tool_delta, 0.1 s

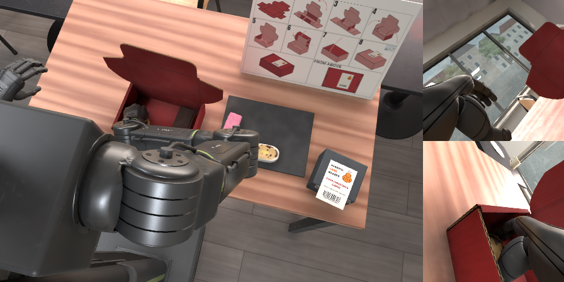R -224 991 362, 14 99 4, -28 0 96, 53, tips 12 9 105, 20 79 106, 5 72 105, -8 36 47, -18 35 43. L -439 798 413, 39 70 59, -47 71 -53, 48, tips 13 -9 104, 17 -69 106, 3 -70 105, -10 -70 102, -23 -72 92. Base. Camera 1812, -1 95 30, 100 1 0

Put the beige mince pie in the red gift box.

R500500502500500500485t500507500m500493499r500500500l501499501 L500500500500500500499t500499500m500501500r500500500l500501500
